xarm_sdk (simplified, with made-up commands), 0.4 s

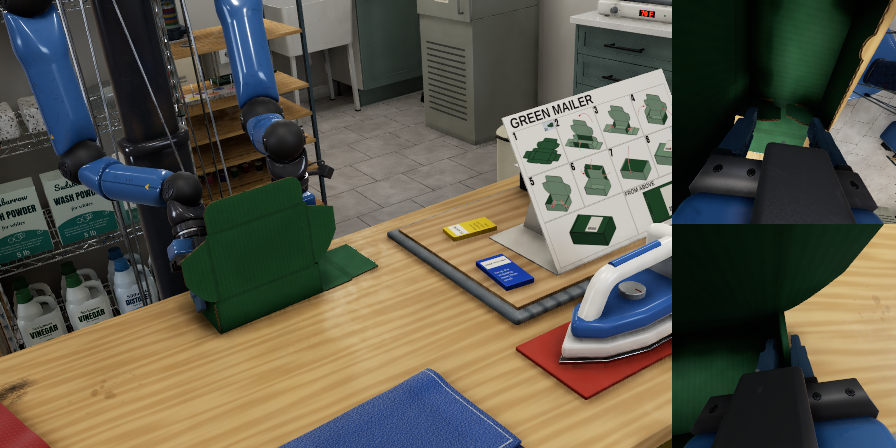R 542 -103 954, 66 -14 -74, 5 -97 23, 21. L 508 105 982, 0 0 -100, -100 -6 0, 74. Base. Camera 1638 -348 1624, -81 38 -44, 47 87 -11
right.set_servo_cartesian([541.8, -102.8, 954.0, 162.9, -39.0, 14.1])
right.set_gripper_position(189)
left.set_servo_cartesian([508.2, 104.9, 981.9, -179.9, 0.2, -86.7])
left.set_gripper_position(667)
base.move(0.0, 0.0, 0.0)

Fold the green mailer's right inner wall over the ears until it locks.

right.set_servo_cartesian([547.1, -104.4, 946.1, 160.1, -40.6, 16.1])
right.set_gripper_position(214)
left.set_servo_cartesian([507.5, 105.5, 970.5, -180.3, 0.1, -86.8])
left.set_gripper_position(666)
base.move(0.1, 0.0, 0.0)
